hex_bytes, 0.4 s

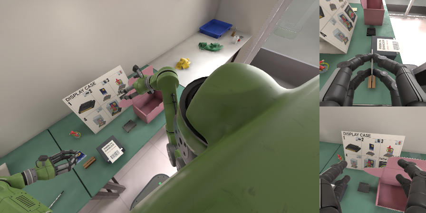R -149 471 457, -71 57 42, 51 0 86, 105, tips 18 -61 147, 18 60 147, -18 60 147, -18 -60 147. L -433 678 164, 56 57 60, 74 -2 -67, 0, tips 18 4 147, 18 -8 147, -18 -6 146, -18 6 146. Base. Head -47 55. Camera 838, 0 82 58, 100 0 0

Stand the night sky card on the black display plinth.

8008008008008008002B2800800800800800800800800800800800800904801750800800800FFF800800800800800800800800800800800800800800800800800
